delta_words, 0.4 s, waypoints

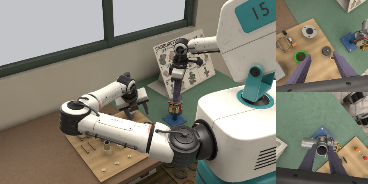R 188 771 1126, -1 100 0, -30 0 -95, 34. L 6 800 1028, 20 88 44, 94 -29 16, 68. Base. Camera 914, 0 55 83, 100 -1 0

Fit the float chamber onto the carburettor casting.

R right 0 tipaway 0 close 34 L left 72 up 4 near 24 tipnear 20 ccw 15 tipleft 4 B500500500
